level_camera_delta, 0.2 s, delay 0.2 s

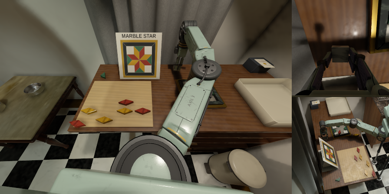R 239 438 644, 0 100 0, -12 0 -99, 49. Base. Camera 1303, 0 79 61, 100 0 0

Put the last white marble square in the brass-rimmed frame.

R506485490500499500490 B500500500
